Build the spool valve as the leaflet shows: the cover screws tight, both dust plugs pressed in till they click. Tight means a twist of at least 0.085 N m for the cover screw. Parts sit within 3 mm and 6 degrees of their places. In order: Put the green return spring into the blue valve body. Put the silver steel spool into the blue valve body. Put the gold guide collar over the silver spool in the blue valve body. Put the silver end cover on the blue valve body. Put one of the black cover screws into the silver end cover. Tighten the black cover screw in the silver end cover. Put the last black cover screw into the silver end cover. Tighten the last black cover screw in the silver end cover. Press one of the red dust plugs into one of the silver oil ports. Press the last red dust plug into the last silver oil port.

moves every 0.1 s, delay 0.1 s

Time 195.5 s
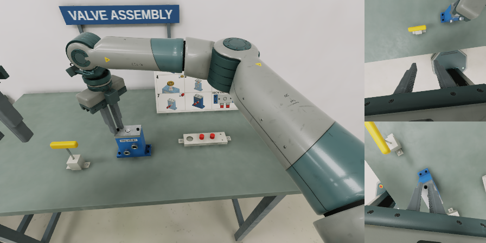C544 R443608352500600500542500591018e527544341 L410569308500600500600500508049e343531267

hold
hold
R501499499500501500483
hold
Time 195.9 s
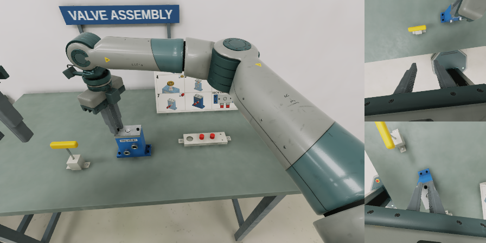C544 R443608352500600500539500592018e527544342 L410569308500600500600500508049e343531267

hold
hold
R501499498500503500500
R501499498500522501500
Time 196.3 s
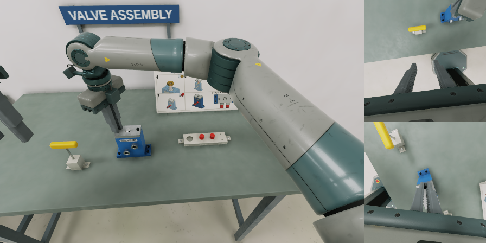C544 R443608352500600500540499592009e527544341 L410569308500600500600500508049e343531267

R501499498500544501500
R501499498500561501500
R500499498500567500500e497494498
R500499497499568500500
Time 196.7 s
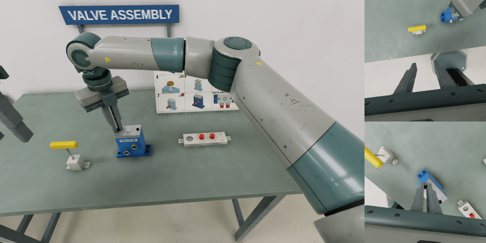C544 R443608352500600501585499552009e527543341 L410569308500600500600500508049e343531267

R500499497499568501500
R500499497500569501500
R500499497500569501500
R500499497500569501500
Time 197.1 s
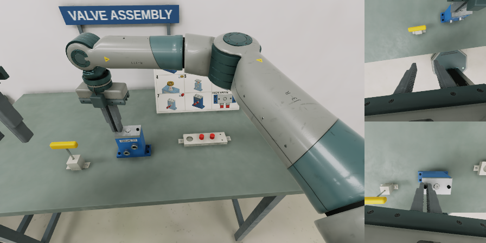C544 R443608352501600501596500473009e527541341 L410569308500600500600500508049e343531267

R499499497500568501500
R499499497500568501500
R499499497500568502500
R499499498500568502500
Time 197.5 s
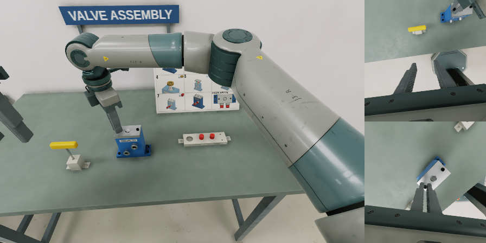C544 R443608352501600501547500412009e527539341 L410569308500600500600500508049e343532267

R499499498500568502500
R499499498500569501500
R499499498500569501500e497492498
R499499498500569501500
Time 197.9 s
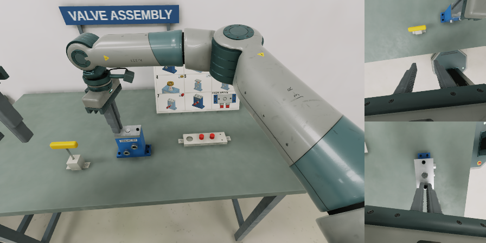C544 R443608352501600500467500406009e527537340 L410569308500600500600500508049e343532267

R499499498501568501500
R499499499501568501500
R499499499501568501500
R499499499500569501500
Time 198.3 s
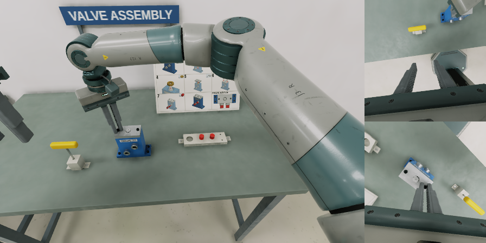C544 R443608352501600500409501459009e527533340 L410570308500600500600500508049e343532267

R499499499500569501500
R499500499500569501500e496489496
R499500499501568501500
R500500499501568501500
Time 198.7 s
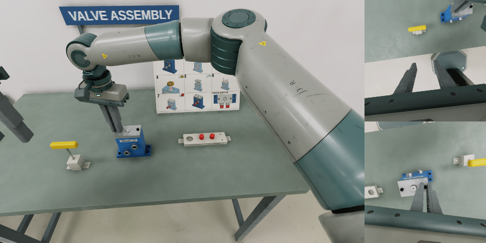C544 R443608352500600500408500539009e526529339 L410570308500600500600500508049e343532267

R500500499501568501500
R500500499500569501500
R500500499500565501500
R500500499500546501500
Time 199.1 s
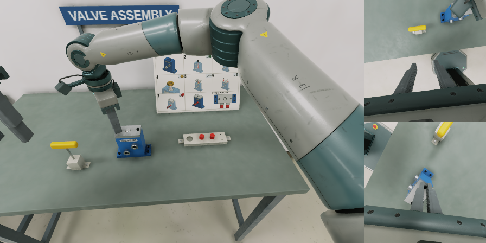C544 R443608352500600500465500594009e525525337 L410569308500600500600500508049e343532267

R500499498500524500500
hold
hold
hold
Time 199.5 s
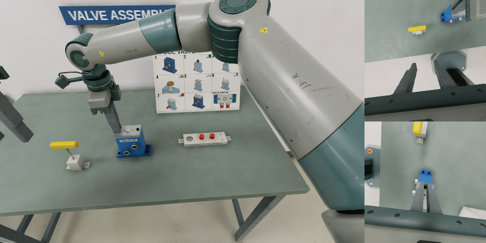C544 R443608352501600500485500599009e525523336 L410569308500600500600500508049e343531267

R500499498500500501514
R500499498500500501508
R501499499
hold
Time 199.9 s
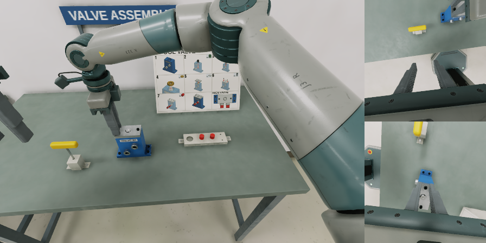C544 R443608352500600501486499599017e525523336 L410569308500600500600500508049e343531267

R502499500500496500500
R502499499500477500500
R501499499500456500500
R501500499500440500500
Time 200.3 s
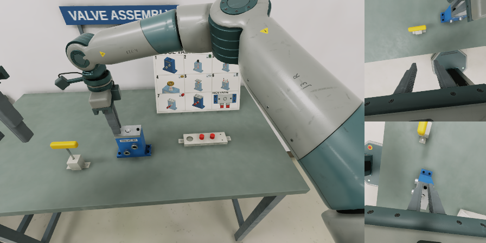C544 R443608352500600500463500593017e526525337 L410569308500600500600500508049e343531267

R501499499500435500500
R502499499500434500500
R502499499500434500500
R501499499501433500500
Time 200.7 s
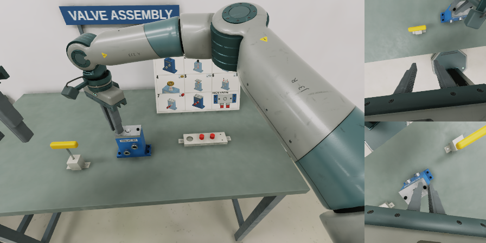C544 R443608352500600500408500540017e527529339 L410569308500600500600500508049e343531267

R501499499501433500500
R501499499501433500500
R501499499500433500500
R501499499500433500500
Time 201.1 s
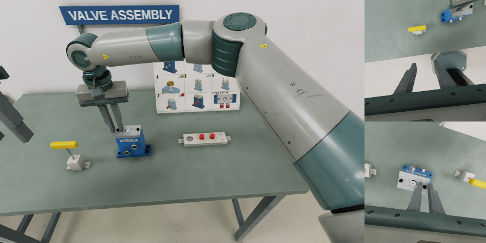C544 R443608352500600500408500461017e527533340 L410569308500600500600500508049e343531267

R501499499500434500500
R501499499501434500500
R501500498500433500500
R501500499500433499500
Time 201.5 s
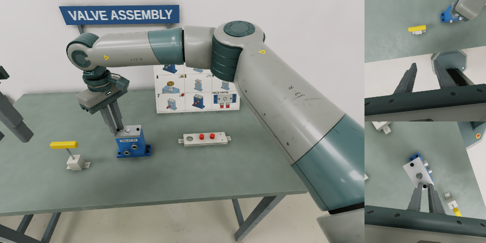C544 R443609352500600500464500407017e528537341 L410569308500600500600500508049e343531267

R501499499500433499500
R501499499500434500500
R501499499500433500500
R502499499500433500500
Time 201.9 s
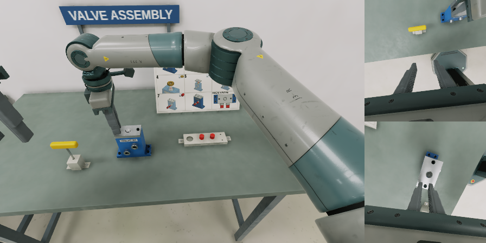C544 R443609352500600500542500409017e527540341 L410569308500600500600500508049e343531267

R501499499500433500500
R501499499500434500500
R501499499500434500500
R501499499500433500500
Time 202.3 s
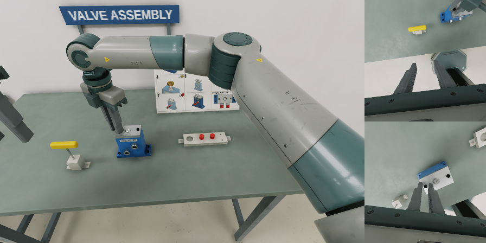C544 R443608352500600500595500468017e527542341 L410569308500600500600500508049e343531267

R502499499501433500500
R502499499501433500500
R501499499501437500500
R501499499500456499500
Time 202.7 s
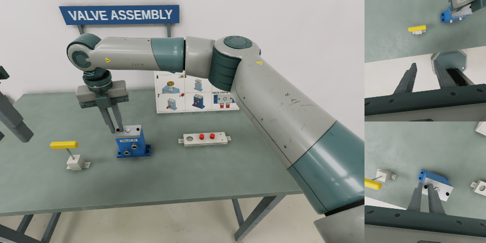C544 R443609352500600501589500546017e528543342 L410569308500600500600500508049e343531267

R501499499500477499500
hold
hold
hold
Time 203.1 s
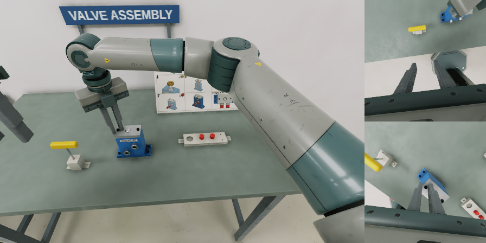C544 R443609352500600500578499563017e527544341 L410569308500600500600500508049e343531267

R501499499500500501483
hold
hold
hold
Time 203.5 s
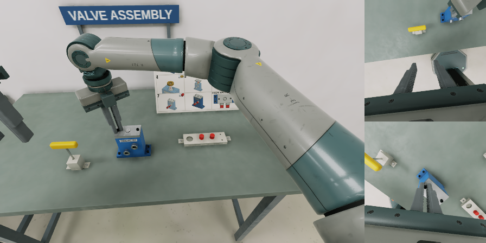C544 R443609352500600501578500563009e527544341 L410569308500600500600500508049e343531267

R500499498500504500500
R500499498500523500500
R500499498500544500500
R500499498500560501500
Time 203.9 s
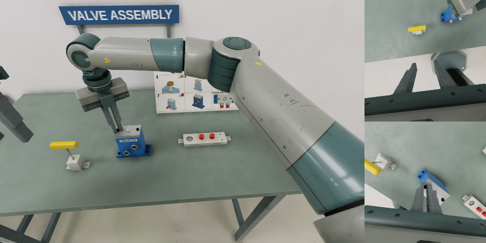C544 R443609352501600501590499544009e527543341 L410569308500600500600500508049e343531267

R500499498500565501500
R500499498500567501500e499495499
R500499498500567501500
R500499498500568501500
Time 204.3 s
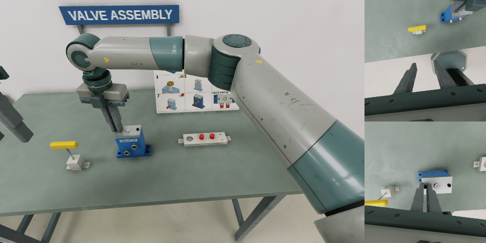C544 R443609352501600500594499467009e527541341 L410570308500600500600500508049e343532267

R499499498500567501500
R499498498500567501500
R499498498500567501500
R499498498501568501500
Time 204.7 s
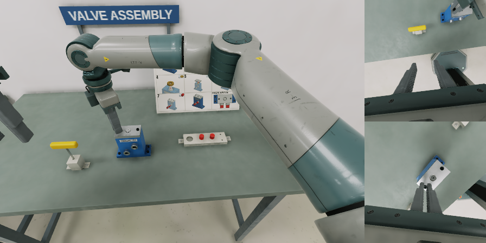C544 R443609352501600500542500409009e527540341 L410570308500600500600500508049e343532267

R499498498501568501500
R499498498501567501500e499492498
R499498498501567502500
R499498498501567501500
